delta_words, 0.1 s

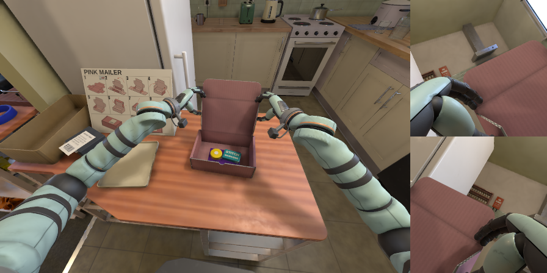R 181 331 440, -38 71 60, 2 -64 77, 51, tips 11 8 104, 18 71 105, 4 71 105. L -24 331 478, 58 70 42, -24 64 -73, 53, tips 13 -7 105, 18 -72 105, 3 -72 105. Base. Head 9 38. Camera 1347, -2 73 69, 100 2 0

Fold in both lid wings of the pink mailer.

R right 4 down 1 tipnear 1 cw 9 tipleft 2 open 1t503500500i500500500m500501500 L left 4 down 1 away 1 tipnear 1 ccw 9 tipright 1t502500500i500500500m500500500 B500500500
